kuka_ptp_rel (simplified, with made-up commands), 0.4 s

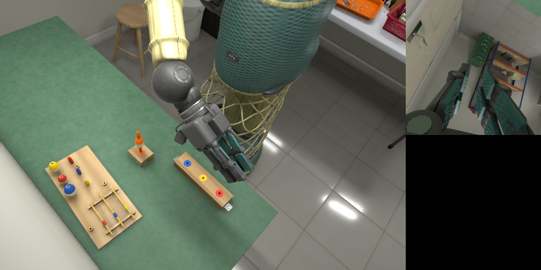R joints 139 -1 48 86 37 -35 84, 707 363 1209, -3 86 -51, -99 -11 -12, 22. Torso joints 571. Base. Camera 1005 440 1735, -48 -30 -82, -67 73 13

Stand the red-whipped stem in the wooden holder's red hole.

PTP_REL {A1 -2.60, A2 -2.23, A3 -9.22, A4 -4.10, A5 -5.49, A6 -6.81, A7 1.05}
